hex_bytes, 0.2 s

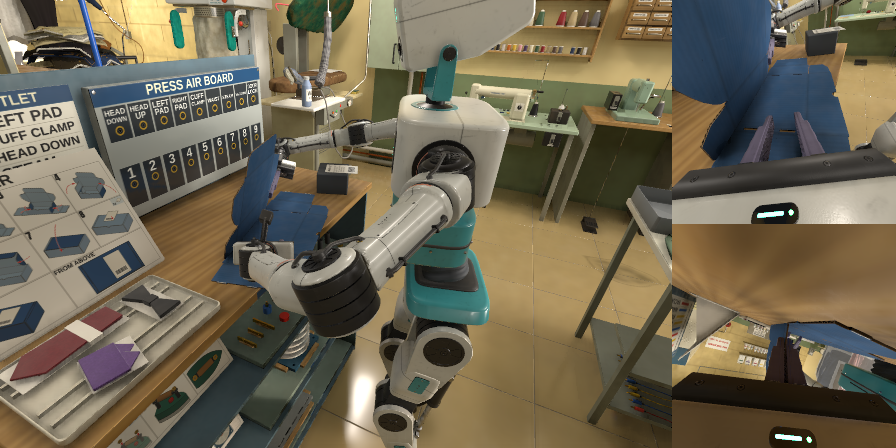R -205 481 1052, -5 28 -96, 97 22 1, 2. L -154 506 783, -5 43 90, 100 0 6, 38. Base. Camera 525, 1 49 87, 100 -3 0

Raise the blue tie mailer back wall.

80D7D47F48F47B3A3DFFF800800800800800800B39800800800
